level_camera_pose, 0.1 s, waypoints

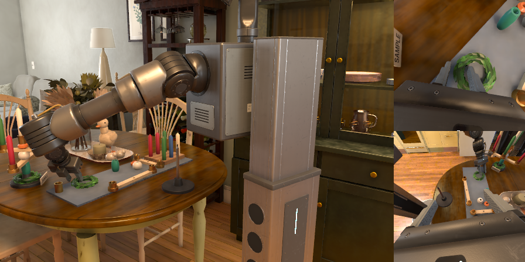R -71 181 1423, -51 60 -62, -83 -17 53, 110. L -487 493 1253, 9 80 59, 99 0 -14, 40. Base. Camera 525, 0 23 97, 100 0 0
R482545606449560438417483553110 L378623563509580559599500486040 B500500500

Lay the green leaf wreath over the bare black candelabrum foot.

L378623563509580560599500485037
